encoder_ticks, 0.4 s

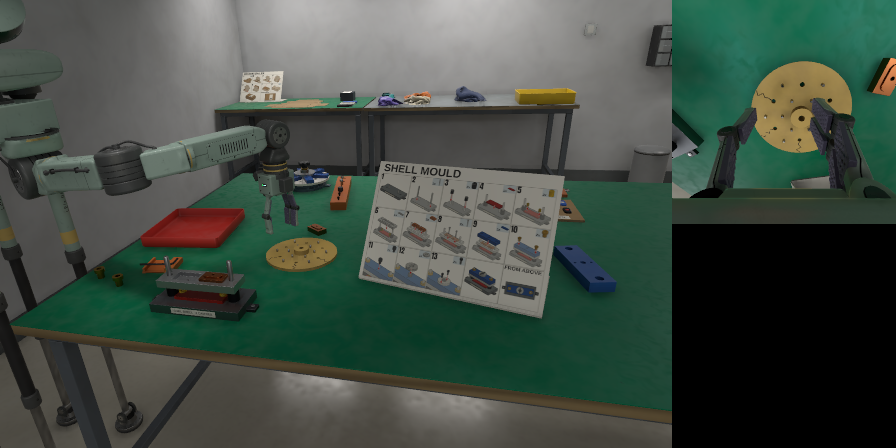R joints 24 97 -89 79 -83 93 -96, 797 161 97, 0 -1 -100, 47 88 -1, 69. Torso joints 607. Base. Camera 1216 -896 552, -22 90 -38, 97 22 -5
2321,3156,1038,2951,1102,3109,952,69,607,0,0,2048

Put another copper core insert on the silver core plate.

2121,3138,1009,2732,1087,3095,1026,69,607,0,0,2048
